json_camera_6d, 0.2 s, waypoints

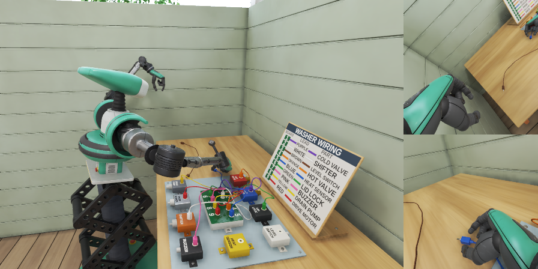R 77 180 1256, -45 51 74, 77 -21 61, 16, tips 15 26 124, 15 69 125, 7 44 74, -10 40 66, -21 39 60. L -298 -317 1629, 0 95 31, -100 0 2, 16, tips 15 -25 124, 16 -68 125, 7 -43 74, -10 -40 65, -21 -39 60. Base. Camera 594, 0 -95 -32
{"right": {"position": [0.077, 0.180, 1.256], "rotation": [-0.460, -0.838, 0.294, 0.767, -0.208, 0.607], "gripper": 0.016, "thumb": [0.015, 0.026, 0.124], "index": [0.015, 0.069, 0.125], "middle": [0.007, 0.044, 0.074], "ring": [-0.010, 0.040, 0.066], "little": [-0.021, 0.039, 0.060]}, "left": {"position": [-0.298, -0.317, 1.629], "rotation": [-0.019, 0.309, -0.951, -1.000, -0.003, 0.019], "gripper": 0.016, "thumb": [0.015, -0.025, 0.124], "index": [0.016, -0.068, 0.125], "middle": [0.007, -0.043, 0.074], "ring": [-0.010, -0.040, 0.065], "little": [-0.021, -0.039, 0.060]}, "base": [0.000, 0.000, 0.000]}

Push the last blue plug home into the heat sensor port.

{"right": {"position": [0.075, 0.192, 1.264], "rotation": [-0.468, -0.835, 0.290, 0.760, -0.213, 0.614], "gripper": 0.016, "thumb": [0.015, 0.026, 0.124], "index": [0.015, 0.068, 0.125], "middle": [0.007, 0.044, 0.074], "ring": [-0.010, 0.040, 0.066], "little": [-0.021, 0.040, 0.060]}, "left": {"position": [-0.297, -0.318, 1.629], "rotation": [-0.028, 0.309, -0.951, -1.000, -0.006, 0.027], "gripper": 0.015, "thumb": [0.016, -0.026, 0.124], "index": [0.015, -0.069, 0.125], "middle": [0.006, -0.043, 0.074], "ring": [-0.010, -0.039, 0.065], "little": [-0.021, -0.039, 0.060]}, "base": [0.000, 0.000, 0.001]}
